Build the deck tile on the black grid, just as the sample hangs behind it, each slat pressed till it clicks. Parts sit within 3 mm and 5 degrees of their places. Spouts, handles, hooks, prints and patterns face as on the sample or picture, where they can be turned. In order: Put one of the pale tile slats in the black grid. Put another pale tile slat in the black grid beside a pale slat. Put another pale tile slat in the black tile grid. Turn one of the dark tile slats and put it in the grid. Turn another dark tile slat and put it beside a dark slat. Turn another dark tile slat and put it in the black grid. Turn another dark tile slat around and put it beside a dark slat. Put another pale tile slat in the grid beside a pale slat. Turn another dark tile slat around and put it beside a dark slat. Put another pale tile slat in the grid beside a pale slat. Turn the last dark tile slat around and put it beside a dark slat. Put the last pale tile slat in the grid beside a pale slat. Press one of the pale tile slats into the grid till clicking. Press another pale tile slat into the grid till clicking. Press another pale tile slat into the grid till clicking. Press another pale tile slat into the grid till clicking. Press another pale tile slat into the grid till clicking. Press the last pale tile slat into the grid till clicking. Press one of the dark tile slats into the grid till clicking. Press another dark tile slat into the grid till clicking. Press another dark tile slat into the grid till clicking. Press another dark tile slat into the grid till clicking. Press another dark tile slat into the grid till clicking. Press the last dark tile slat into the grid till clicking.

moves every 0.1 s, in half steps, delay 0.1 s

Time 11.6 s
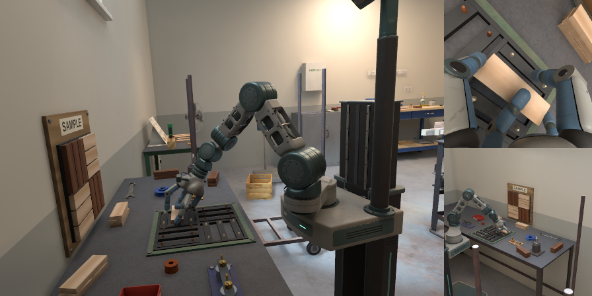C511 R452612508446584492485500599140t500421658i541500658m500579657r513500636e529507486

hold
R500500500
hold
Rt500491500m500506501
Rt500488500m500504501
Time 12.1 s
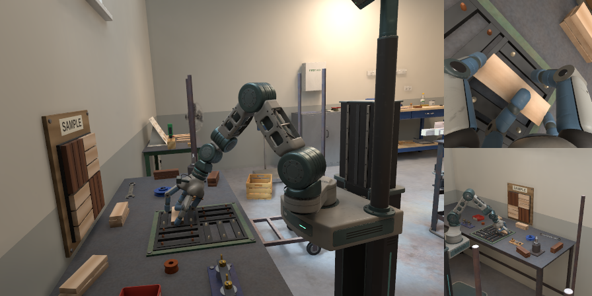C511 R452613508446584492485500599140t500421658i541500658m500579657r513500636e529508486

Rt500489500m500504501
R500500500500498500500t500495499m500505499
Rt500502500
Rt500504500
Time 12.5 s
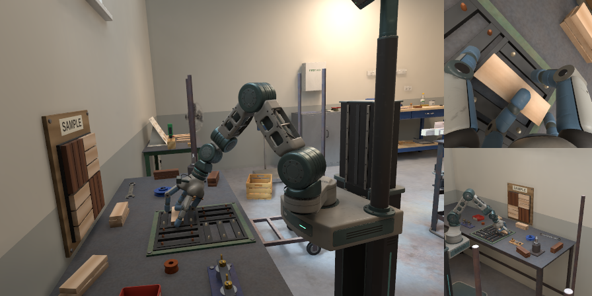C511 R452613508446584492485500599157t500408658i541500658m500585658r513500636e529508486

Rm500501500
hold
hold
hold
R497486497
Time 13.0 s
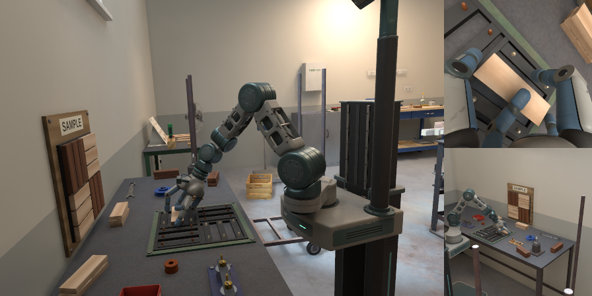C511 R452613508446584492485500599156t500412658i541500658m500587658r513500636e529508486

R492468488
R484454466500502500500
R472450445
R463452426500506500500
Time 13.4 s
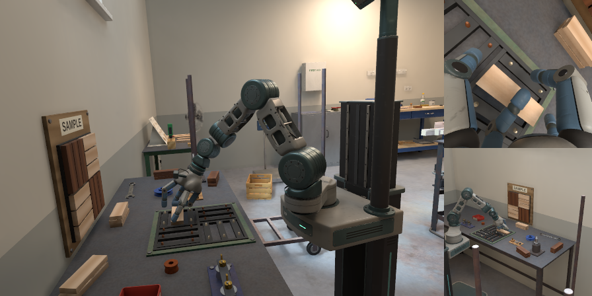C511 R450606503446584492486500599156t500412658i541500658m500587658r513500636e531506483

R455458414500508500500
R453468409500510500500
R452478407500510500500
R452484404500510500500
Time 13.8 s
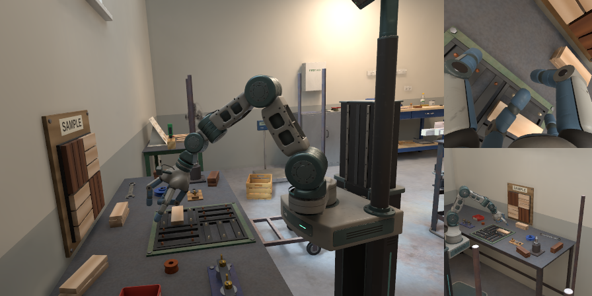C511 R440598486446584495492500600156t500412658i541500658m500587658r513500636e532503472

R452490404500510500500
R451494403501510502500
R450498405501510502500
R452502404500510500500
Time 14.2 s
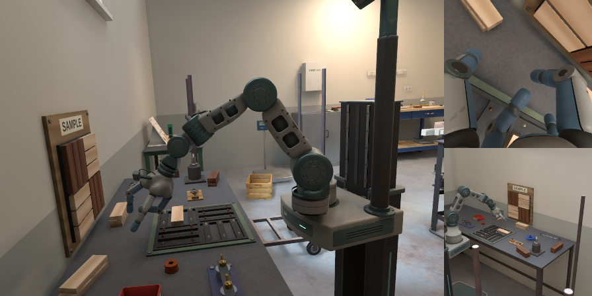C511 R429596465446584500499500600156t500412658i541500658m500587658r513500636e528505462

R452504404500510500500
R450506405501510502500
R450508405500508503500
R450514405500508503500e459552446
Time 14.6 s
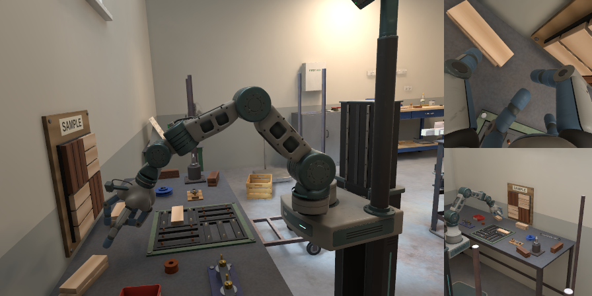C511 R419597445446584504507500600156t500412658i541500658m500587658r513500636e520511452

R452518407501510502500
R456522409500508500500
R458524417498504501500
R468520441
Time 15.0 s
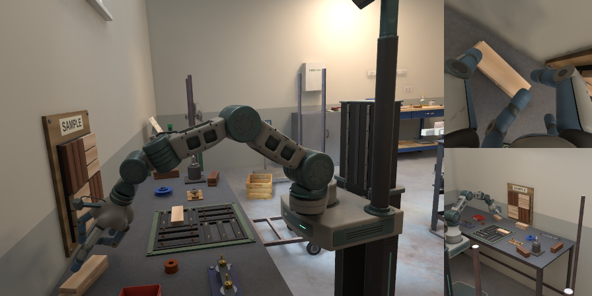C511 R409601426447584507513500599156t500412658i541500658m500587658r513500636e511523441

R478514459
R489506481
hold
R500500500
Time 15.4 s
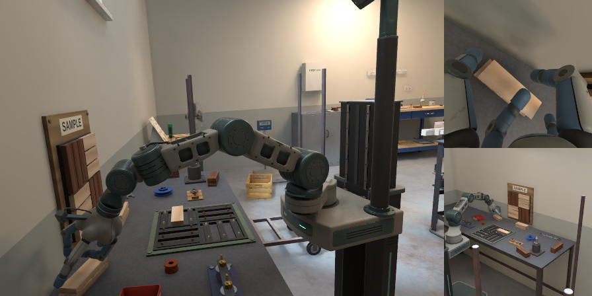C511 R405604418446584507513500599156t500412658i541500658m500587658r513500636e505531436

hold
R500504500
R501518507
R502532511
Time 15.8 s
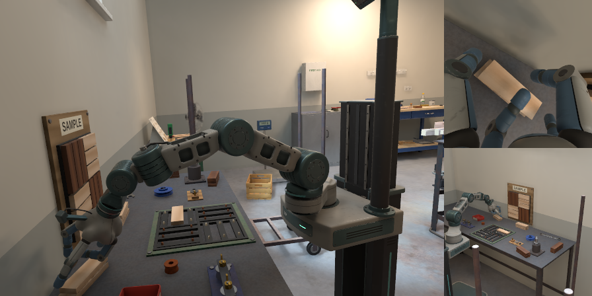C511 R405604418446584507513500599156t500412658i541500658m500587658r513500636e505531436

R501538510
R500532503
R501520502
hold
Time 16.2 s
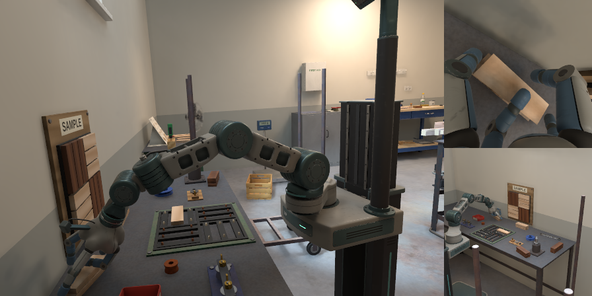C511 R405611420446584507513500599156t500412658i541500658m500587658r513500636e504533436

hold
hold
Rt500509500m500495500
R500500500
Rm500495500
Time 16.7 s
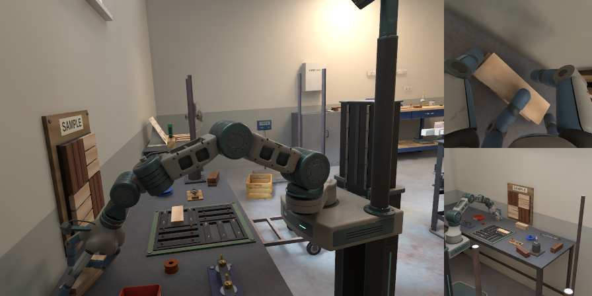C511 R405612420446584507513500599148t500418658i541500658m500585658r513500636e504533436

Rm500495500
Rm500495500
Rt500501500m500494500
Rt500502500m500494500
Rt500503500m500493500
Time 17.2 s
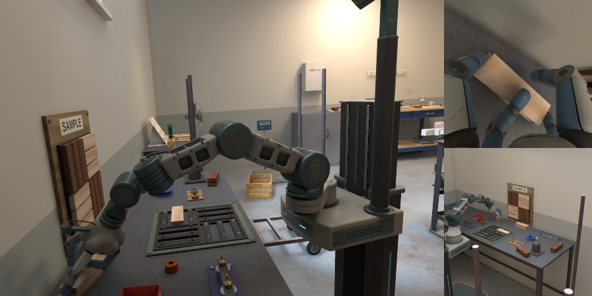C511 R405612420446584507513500599141t500420657i541500658m500580657r513500636e504533436

Rt500505500m500492500
Rt500506501
hold
hold
R502484506
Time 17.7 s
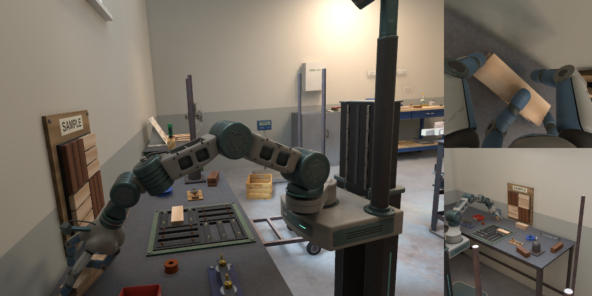C511 R405612420446584507513500599140t500421657i541500658m500580656r513500636e504533436

R507470518
R517456541
R525452563500496500500
R532454583500492500500
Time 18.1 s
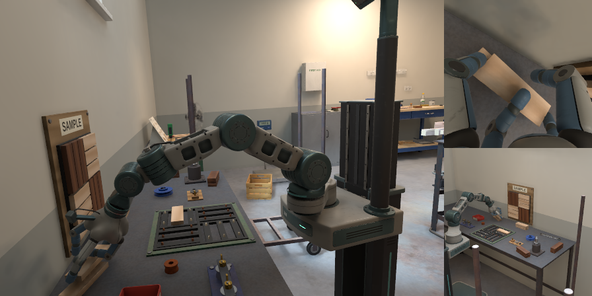C511 R407605426446584507513500599140t500421657i541500658m500580656r513500636e507528438

R535464593500490500500
R539474598502490499500
R541484600500490497500
R540490602499490498500e534468555
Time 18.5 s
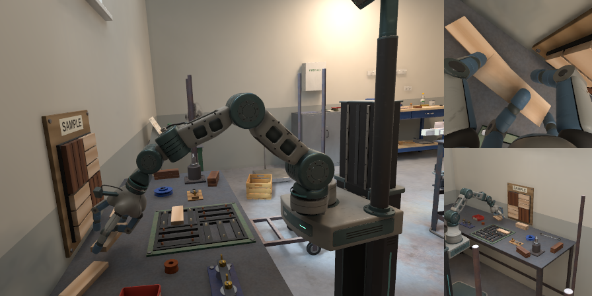C511 R415598445445584503505500600140t500421657i541500658m500580656r513500636e515515449

R540494605499490498500e531474555
R540498602502488499500e526480552
R539502604502488499500
R540506602499490498500
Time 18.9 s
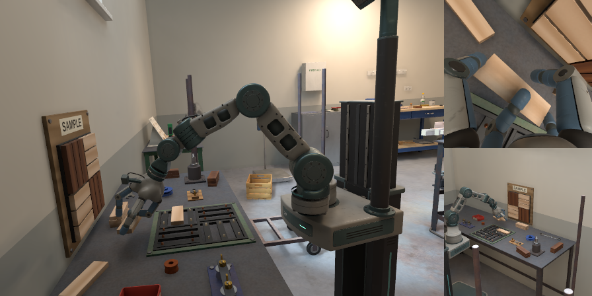C511 R424597467445584498497500600140t500421657i541500658m500580656r513500636e523509461

R540510602499490498500
R539516601499490498500
R538522599500490500500
R537528595500490500500
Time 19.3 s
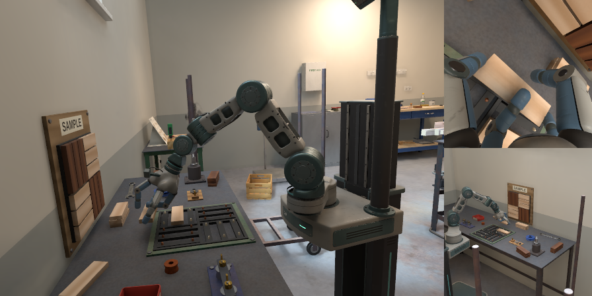C511 R433600488446584494489500599140t500421657i541500658m500580656r513500636e525507472

R535532586
R526528567499498498500
R517520544
R508510522
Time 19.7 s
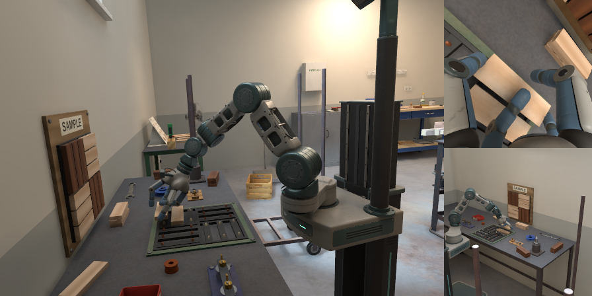C511 R439606504446584491485501599140t500421657i541500658m500580656r513500636e524508483

hold
R500500500
hold
R500502500
R500510500
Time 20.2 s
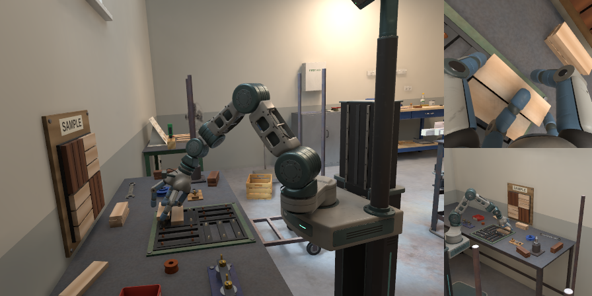C511 R440607506446584491485501599140t500421657i541500658m500580656r513500636e524508485

R498518501
R497522500
R500520500500498500500
R500516500
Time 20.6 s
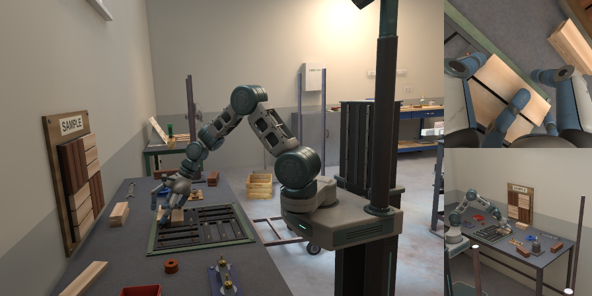C511 R440611506447584491485501599140t500421657i541500658m500580656r513500636e522509486

R500514500
R500508500
hold
R500500500
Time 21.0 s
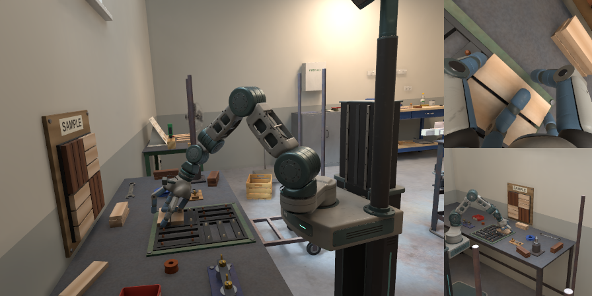C511 R440613506447584491484501599140t500421657i541500658m500580656r513500636e521511487

hold
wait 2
Rt500488500m500505501
Rt500489501m500503502
Rt500489500
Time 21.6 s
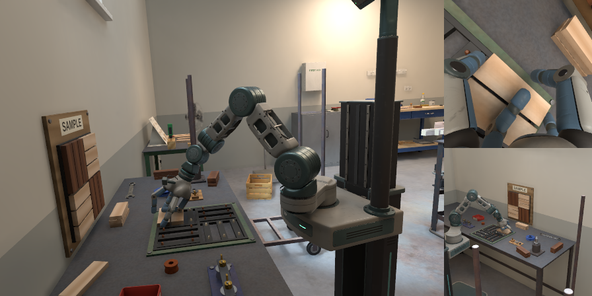C511 R440613506447584491484501599148t500415658i541500658m500581657r513500636e521511487

Rt500497499m500505500
Rt500499498
Rt500501497m500503499
Rt500503497
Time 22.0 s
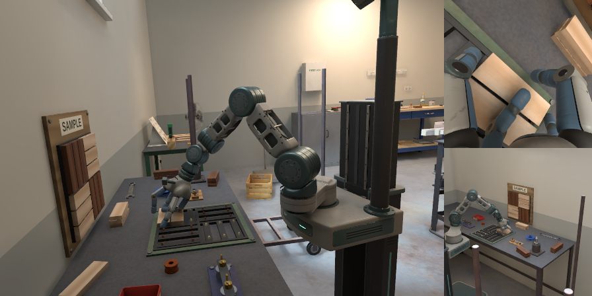C511 R440613506447584491484501599156t500411657i541500658m500586657r513500636e521511487

Rt500504498
Rt500501501
Rt500499502m500500501
hold
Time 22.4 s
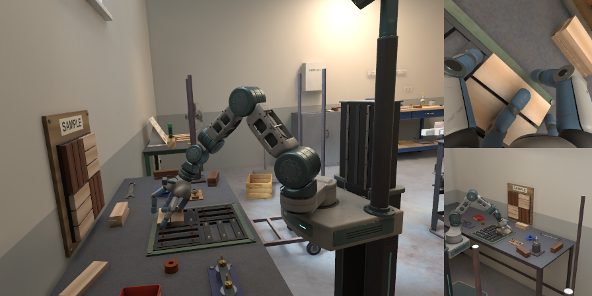C511 R440613506447584491484501599154t500414656i541500658m500587657r513500636e521511487

hold
R499484496t500500501
R494466487
R486452462500502500500
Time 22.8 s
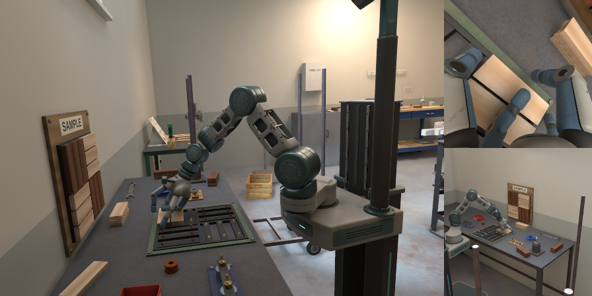C511 R439611505446584491484501599155t500413657i541500658m500587658r513500636e522510487

R475448437500504497500
R468454417502506496500
R463462408500510494500
R461472402500512494500
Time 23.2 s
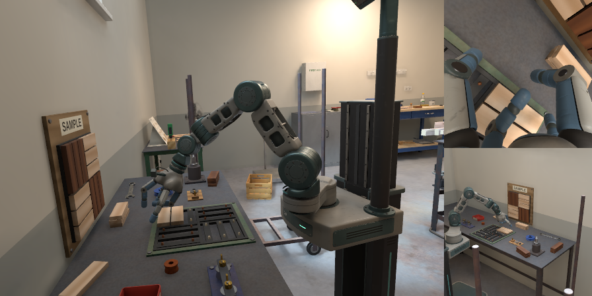C511 R434601491448585493488501599155t500413658i541500658m500587658r513500636e524507478

R460482398500512494500
R458490396502512493500
R458494396502510493500e474524446
R460498398500510494500e473530447
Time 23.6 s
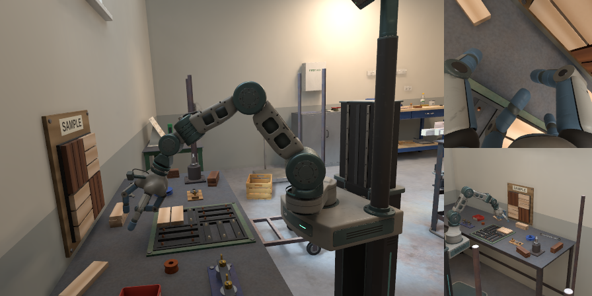C511 R425597470452588498497501600155t500413658i541500658m500587658r513500636e521508466

R460502398502510496500
R458506399502512496500
R457510397500512494500
R460516398499512496500
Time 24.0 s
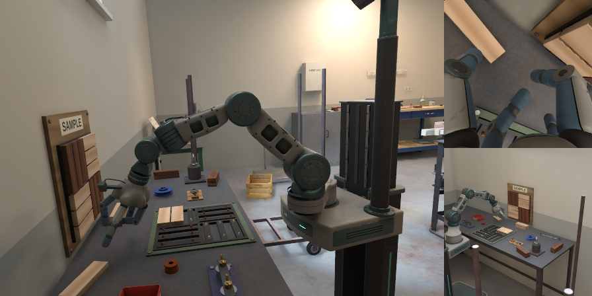C511 R416598449456590502505500600155t500413658i541500658m500587658r513500636e514514455

R461524402499510496500
R463530408500508497500
R465532417500506497500
R472528434
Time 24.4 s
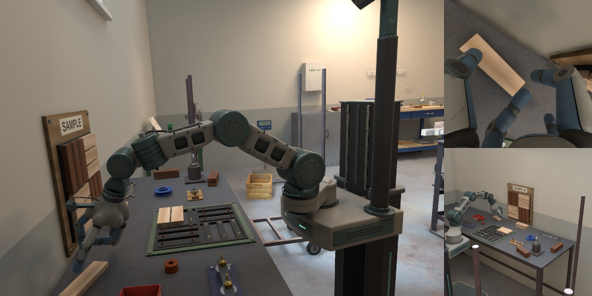C511 R408603428460591505513500599155t500413658i541500658m500587658r513500636e503526444

R481522456
R490510479
R496502493
hold
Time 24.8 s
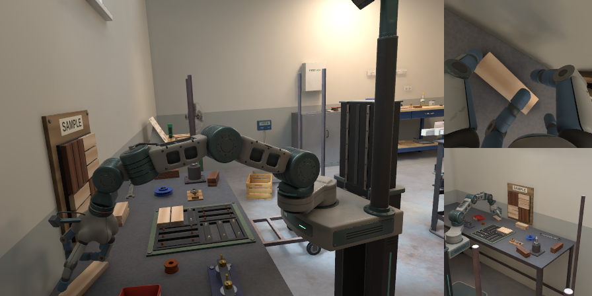C511 R405607420460592506513500599155t500413658i541500658m500587658r513500636e498536439

hold
R502516493500504500500
R504534486500506500500
R502540487500504500500
R500534494
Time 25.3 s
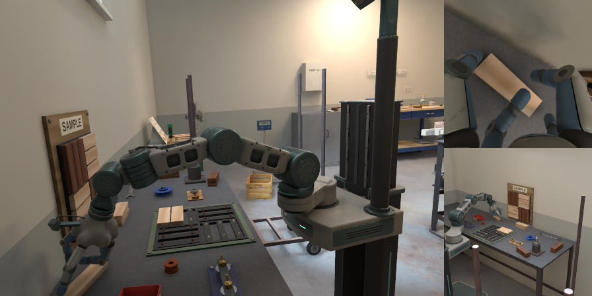C511 R405611419460591506516500599155t500413658i541500658m500587658r513500636e497538438

R500520500
hold
hold
hold
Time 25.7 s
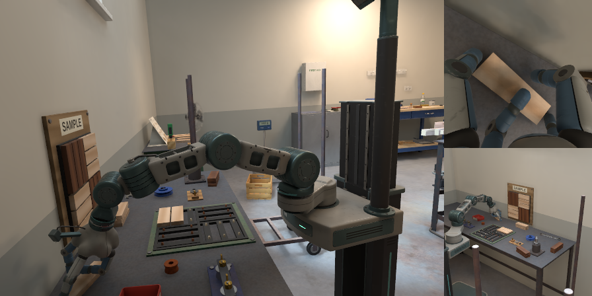C511 R405615418460591507516500599155t500413658i541500658m500587658r513500636e497540437

Rt500508500m500495500
hold
Rm500495500
Rt500502500m500496500
Rt500502500m500495500
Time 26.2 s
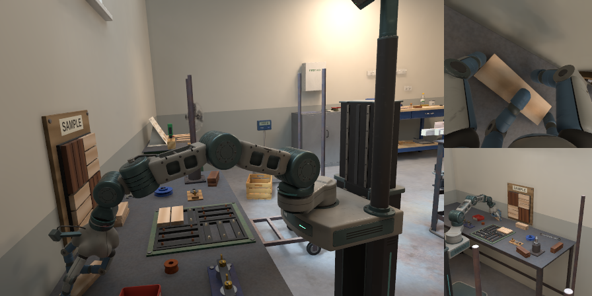C511 R405615418460591506516500599142t500420658i541500658m500581658r513500636e497540437

Rm500494500
Rt500503499m500494499
Rt500504500m500494500
Rt500505500m500493500
Rt500506501m500492501
Rt500507502m500491502
hold
R503496500
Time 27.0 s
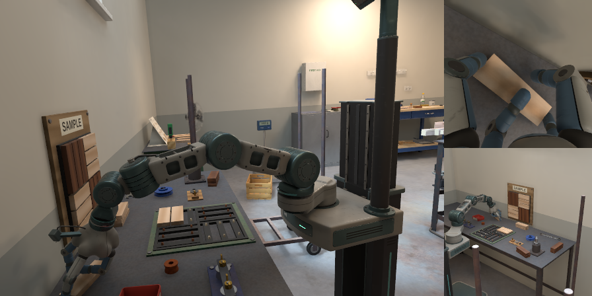C511 R405615418460591506516500599140t500421657i541500658m500580656r513500636e497540437

R507484505
R516466510
R535450525
R557440536500498500500
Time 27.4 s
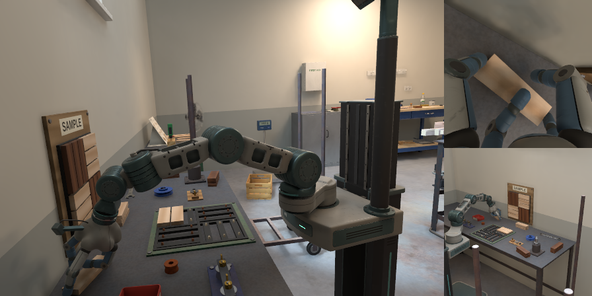C511 R407611420460591506516500599140t500422658i541500658m500580657r513500636e499536438

R573440548500494500500e575418523
R581446554502490499500
R588460559502488499500
R592472561500490497500
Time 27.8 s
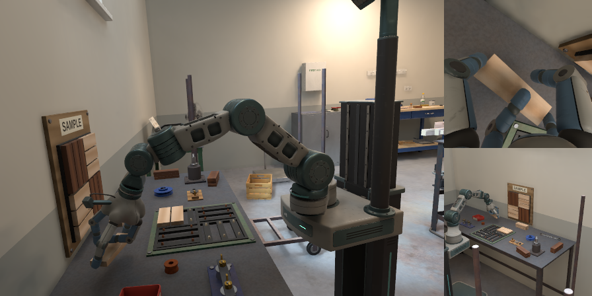C511 R423599430459591504511500599140t500422658i541500658m500580657r513500636e514519442

R593482562500490497500
R593488562500488497500
R594492564502488499500
R594496564502490499500
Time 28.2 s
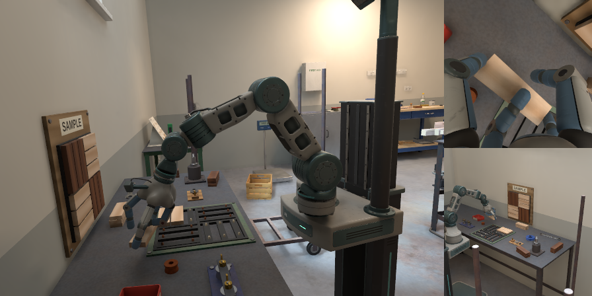C511 R443595443459591501502500600140t500422658i541500658m500580657r513500636e532506450

R595502561500490497500
R593506562500490497500
R593510562500490497500
R593514562500488497500
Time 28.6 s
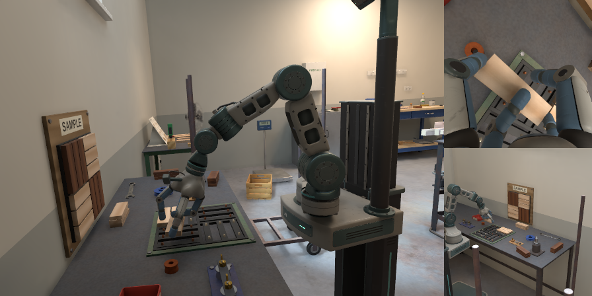C511 R463596456459591498495500600140t500422658i541500658m500580657r513500636e549499455

R593520562499488498500
R590526562500490500500
R585532559502492499500
R577536553e530502511
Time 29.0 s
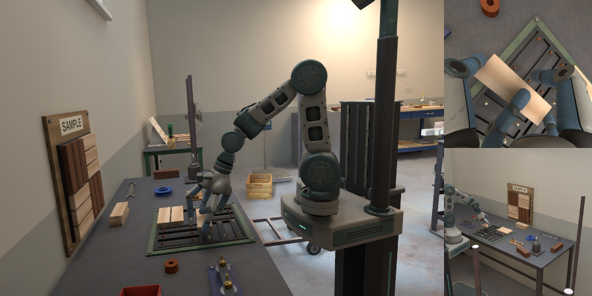C511 R483600468459591494486500599140t500422658i541500658m500580657r513500636e562496457

R559530541500498497500e524506516
R546522529
R520512517
hold
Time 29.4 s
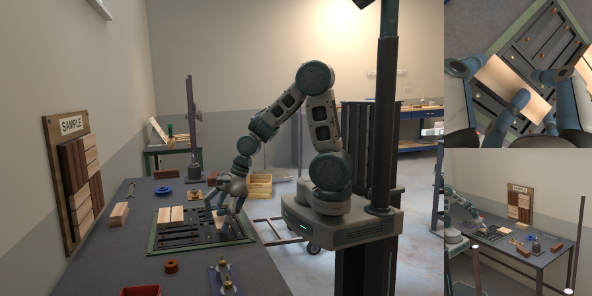C511 R494606476460591493484500599140t500422658i541500658m500580657r513500636e567496460

hold
hold
R498510501
R500520503499500498500
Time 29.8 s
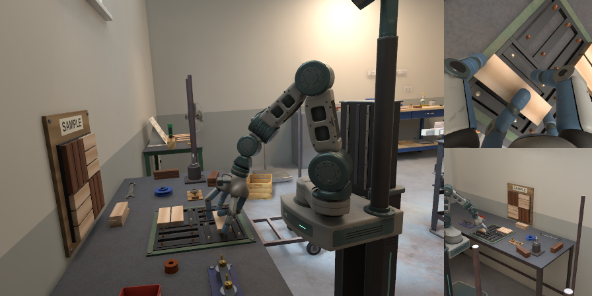C511 R495606476460591494485500599140t500422658i541500658m500580657r513500636e567496460

R500524503
R498520501
R500516500
R500514500
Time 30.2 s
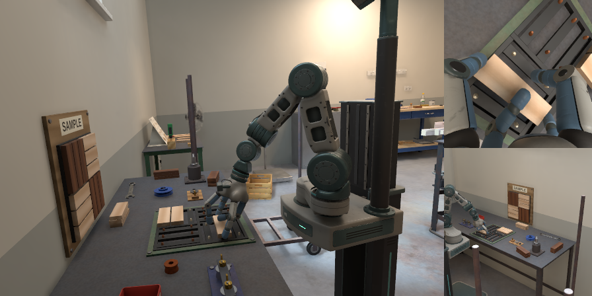C511 R494611476461592493485501599140t500422658i541500658m500580657r513500636e563497462

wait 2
R500500500
hold
Rt500490500m500505501
Rt500488500m500504501
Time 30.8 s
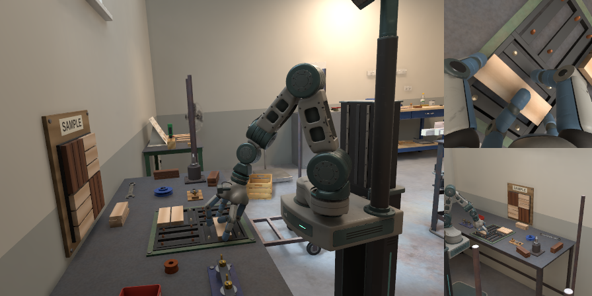C511 R494613476461592493485501599140t500422658i541500658m500580657r513500636e562498463

Rt500489500
Rm500505500
Rt500501500m500503500
Rt500503500
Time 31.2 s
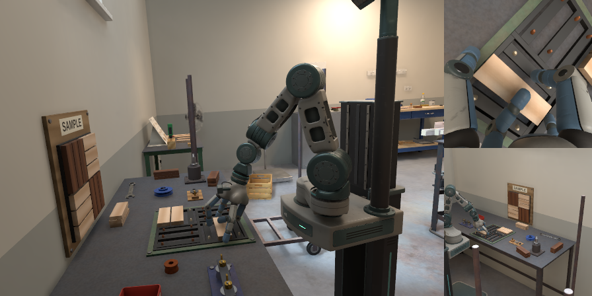C511 R494613476461592493485501599158t500409658i541500658m500586657r513500636e562498463

Rt500503500
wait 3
R500480500
R496458498
R483432496
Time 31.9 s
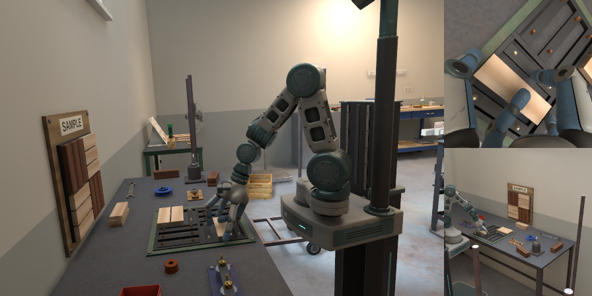C511 R494611476461592493485501599156t500412658i541500658m500587657r513500636e563497462

R468416493
R451410489
R440410486
R432414485
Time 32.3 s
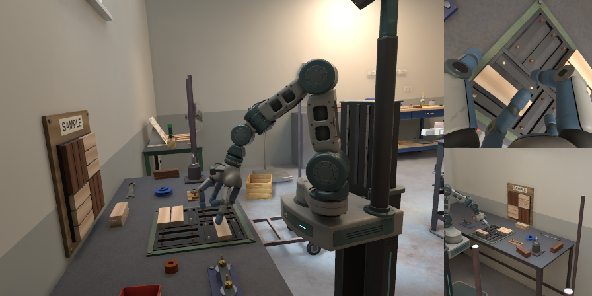C511 R488595475460592493485501599156t500412658i541500658m500587657r513500636e570496457

R429418485
R429424485
R432430485
R447444487
